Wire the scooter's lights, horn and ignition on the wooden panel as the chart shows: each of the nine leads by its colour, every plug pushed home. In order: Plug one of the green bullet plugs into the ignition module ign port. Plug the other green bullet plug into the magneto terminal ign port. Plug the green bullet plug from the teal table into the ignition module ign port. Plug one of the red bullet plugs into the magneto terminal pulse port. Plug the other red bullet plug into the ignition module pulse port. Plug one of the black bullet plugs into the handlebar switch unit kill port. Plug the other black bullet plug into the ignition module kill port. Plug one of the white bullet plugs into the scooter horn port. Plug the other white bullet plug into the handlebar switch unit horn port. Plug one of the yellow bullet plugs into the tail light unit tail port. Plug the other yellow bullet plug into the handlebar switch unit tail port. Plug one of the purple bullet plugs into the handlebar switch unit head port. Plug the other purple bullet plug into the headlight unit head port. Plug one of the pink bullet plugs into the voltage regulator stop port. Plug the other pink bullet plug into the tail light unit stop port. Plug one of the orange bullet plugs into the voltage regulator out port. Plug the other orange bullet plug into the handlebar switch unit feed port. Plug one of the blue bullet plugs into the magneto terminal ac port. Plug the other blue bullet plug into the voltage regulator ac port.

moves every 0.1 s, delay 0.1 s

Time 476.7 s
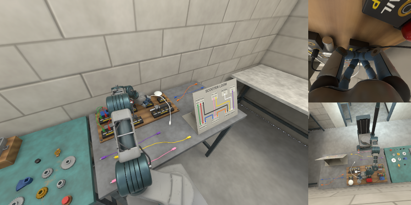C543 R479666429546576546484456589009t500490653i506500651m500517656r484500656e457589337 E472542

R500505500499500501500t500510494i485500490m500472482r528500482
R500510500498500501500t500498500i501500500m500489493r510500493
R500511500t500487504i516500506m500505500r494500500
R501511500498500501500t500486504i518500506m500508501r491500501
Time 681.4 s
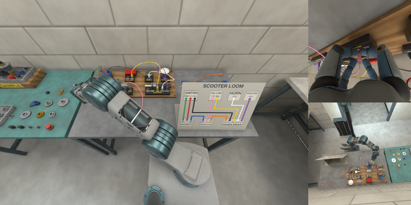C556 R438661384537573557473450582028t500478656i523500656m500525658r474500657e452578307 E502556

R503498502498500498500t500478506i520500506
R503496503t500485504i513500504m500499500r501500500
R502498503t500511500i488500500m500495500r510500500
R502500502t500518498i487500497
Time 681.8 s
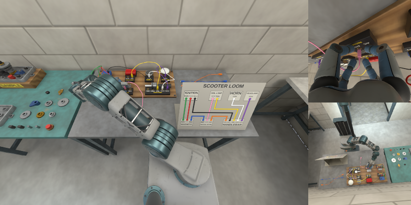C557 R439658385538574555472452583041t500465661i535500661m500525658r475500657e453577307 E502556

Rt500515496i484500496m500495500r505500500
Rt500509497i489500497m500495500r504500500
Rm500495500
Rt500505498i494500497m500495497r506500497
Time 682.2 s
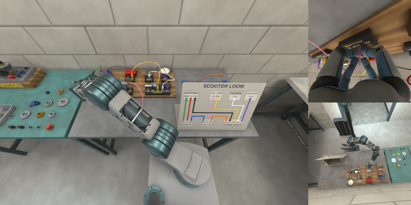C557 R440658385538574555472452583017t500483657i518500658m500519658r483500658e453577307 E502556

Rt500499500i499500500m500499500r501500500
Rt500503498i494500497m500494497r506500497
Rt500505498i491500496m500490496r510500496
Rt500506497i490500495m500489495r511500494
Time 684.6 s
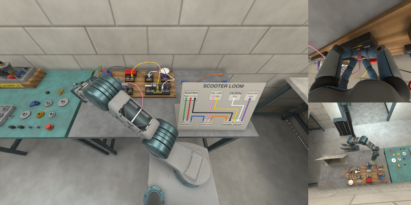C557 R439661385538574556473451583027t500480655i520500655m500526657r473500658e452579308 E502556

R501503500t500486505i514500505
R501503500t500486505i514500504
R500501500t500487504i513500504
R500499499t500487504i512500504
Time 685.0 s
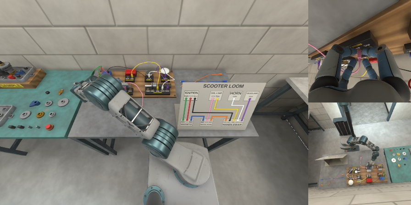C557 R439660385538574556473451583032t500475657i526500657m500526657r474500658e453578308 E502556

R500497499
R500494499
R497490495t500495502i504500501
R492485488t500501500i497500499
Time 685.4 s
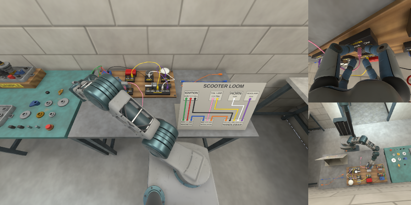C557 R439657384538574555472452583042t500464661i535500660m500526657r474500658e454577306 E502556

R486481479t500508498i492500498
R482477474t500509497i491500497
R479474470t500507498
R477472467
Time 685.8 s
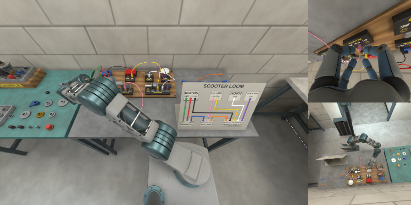C557 R432647374538574556472452583034t500473658i527500658m500526657r474500658e451575299 E502556

R483480474t500502499
R492491488
hold
hold
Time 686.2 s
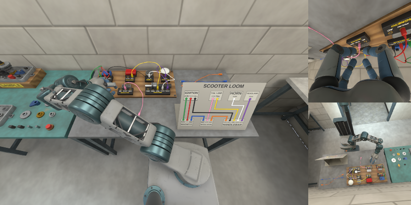C557 R427642367538574555472452583032t500475657i526500657m500526657r474500658e448576294 E502556

hold
hold
R503494500494498503500t500494500i506500500m500506500r494500500
R506489498489497507500
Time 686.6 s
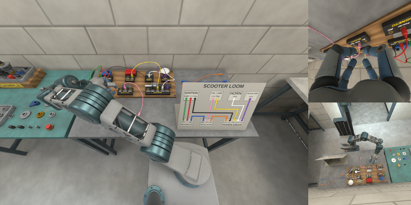C557 R427641367537576554472454584034t500474657i527500657m500526657r473500658e450574295 E502556

R513486496484496510500t500495500
R517488493481495512500
R521491491479495513500
R526493488478495513500
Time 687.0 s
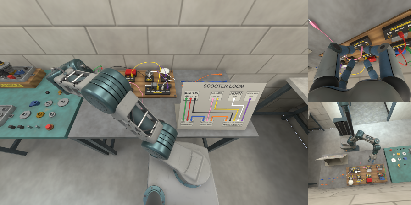C557 R433637364520592535472471592044t500469657i532500657m500531657r468500658e468561298 E502556

R529496486478495512500
R531499485478494512500
R533502484477494511500
R534505483477495511500e535494512
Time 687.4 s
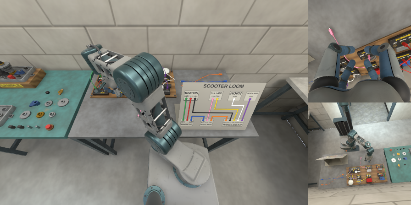C557 R445637357503600506467495594044t500469657i532500657m500532657r468500658e489553301 E502556

R534509483477495511500
R533512482476495510500
R533516484476495509500
R531519486476495509500
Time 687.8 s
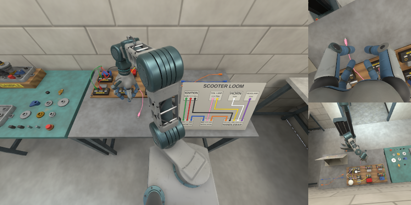C557 R458641349491596475460519589044t500469657i532500657m500532657r468500658e499554310 E502556

R528523487475495509500
R525526489475495509500
R520529491476495508500
R515531493478495507500
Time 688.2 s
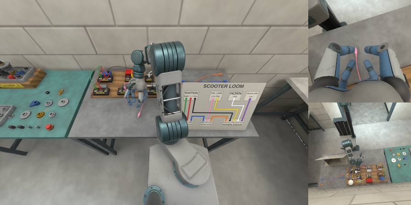C557 R468651343483581444449542575044t500469657i532500657m500532657r468500658e505563331 E502556

R509529496483496505500
R505525498489498503500
R502514498495499502500
R501505499498500501500
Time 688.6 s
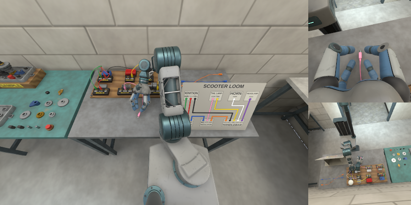C557 R471661341482568429444552565044t500469657i532500657m500532657r468500658e507575346 E502556

hold
hold
R498505497t500504500i495500500m500495500r506500500
R497511493
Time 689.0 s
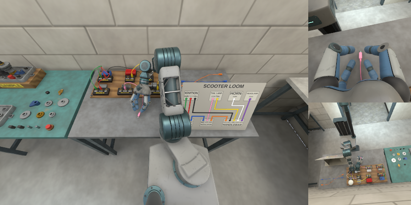C557 R471662341481568429444552565042t500470657i531500657m500531657r469500658e506575346 E502556

R497514492t500504500m500495500
R497514493501501500500i497500499m500497499r503500499
R498512495t500503499i495500498m500495498r505500498
R499509498t500501500i498500499m500497499r503500499
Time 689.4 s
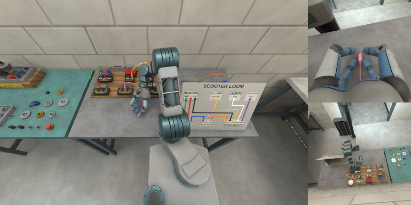C557 R469667338481568429444552565033t500474657i526500657m500525657r475500657e505575345 E502556

R500505500t500502499i497500499m500496499r504500499
R500503501r503500499
R500501500t500499501i503500501m500503501r498500501
Rt500501500i499500500m500499500r501500500
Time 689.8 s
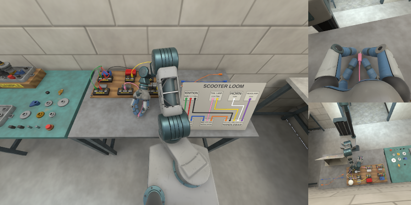C557 R469669338481568430444551565029t500475657i525500656m500522656r478500656e504575345 E502556

hold
Rt500502499i497500499r502500499
Rm500499500
Rt500501500
Ri499500500r501500500
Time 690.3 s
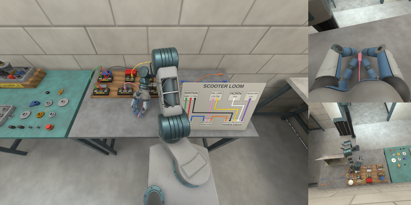C557 R469669338481568430444551565026t500476656i522500656m500522656r479500656e504575345 E502556

hold
Rm500499500r501500500
Rt500501500
Ri499500500m500498500
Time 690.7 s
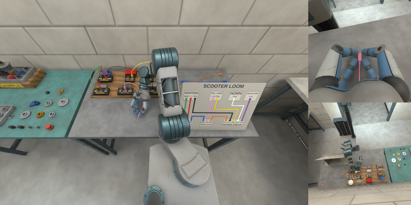C557 R469669338481568430444551565025t500477656i522500656m500521656r480500656e504575345 E502556

Rr502500500
hold
Rt500501500i499500500m500498499
hold
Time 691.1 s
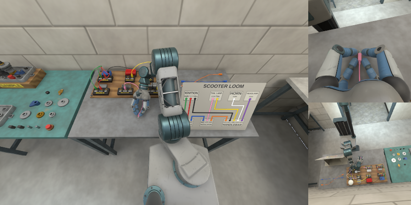C557 R469669338481568430444551565024t500478656i521500656m500521656r480500656e504575345 E502556

Rr502500499
hold
hold
hold
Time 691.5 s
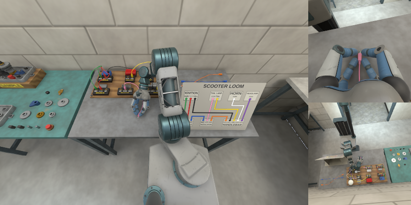C557 R469669338481568430444551565023t500479656i520500656m500520656r480500656e504575345 E502556

hold
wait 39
R500501500
hold
R500501500
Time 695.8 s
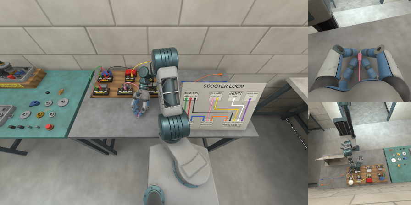C557 R469669338481568430444551565023t500479656i520500656m500520656r480500656e504575345 E502556

R500501500
R500502500
R500503500
hold
R500500500r501500500
R500496500
R500489501
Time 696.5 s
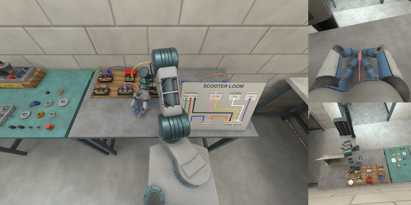C557 R469669338481568430444551565022t500479656i520500656m500520656r481500656e504575345 E502556

R501482503
R501477505
R502477505
R502486503
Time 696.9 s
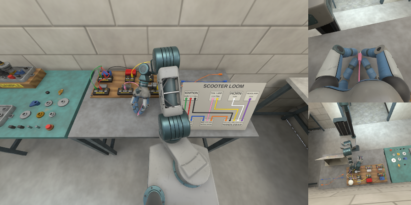C557 R469661339481569430444551566023t500479656i520500656m500520656r480500656e506573344 E502556

hold
R500500500
hold
hold
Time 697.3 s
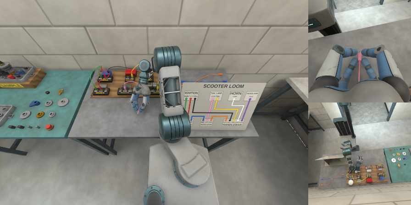C557 R470659340481569430444551565023t500479656i520500656m500520656r480500656e506573344 E502556

hold
hold
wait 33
R493487504505499501500
R486475510510497503500
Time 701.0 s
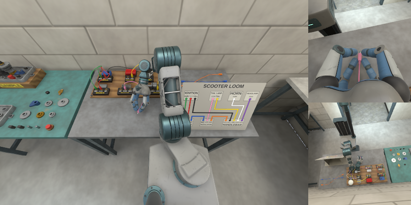C557 R469657340481570431444550566023t500479656i520500656m500520656r480500656e506572343 E502556

R482472513517496504500
R483475516521495505500
R484476516524495506500
R485478518524495506500e494474451
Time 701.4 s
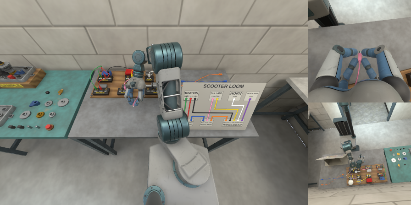C557 R462647347479585452437525573023t500479656i520500656m500520656r480500656e503561328 E502556

R486480519525496505500
R486481519525497504500
R488482519526498503500
R489484520526498502500
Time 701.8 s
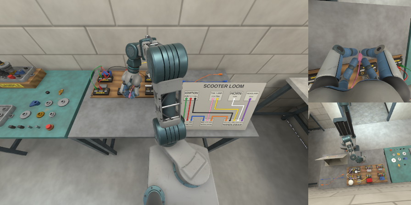C557 R456639356475595484432495573023t500479656i520500656m500520656r480500656e502553309 E502556

R490485522526497502500
R491486524526498501500
R492486526526499501500
R491487528526498500500
